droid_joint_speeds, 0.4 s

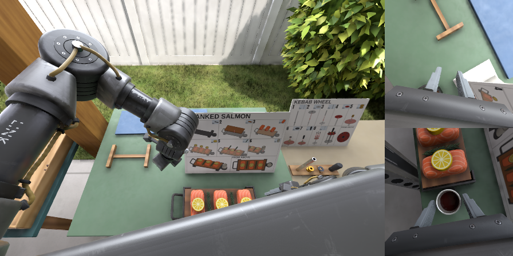R joints 4 86 -76 132 -12 -18 -160, 158 -342 59, 8 46 -89, 98 -18 0, 64. L joints 96 -15 -121 112 -73 -12 72, 391 25 148, 24 17 -96, 58 -81 0, 36. Torso joints 902. Base. Camera 121 -17 728, 56 -13 -82, -22 -98 0

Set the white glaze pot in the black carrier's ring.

[0.04, 0.50, 0.06, 0.24, -0.01, 0.27, 0.11, 0.42, 0.00, 0.00, 0.00, 0.00, 0.00, 0.00, 0.00, 0.46, 0.000, 0.000, 0.000, 0.000]
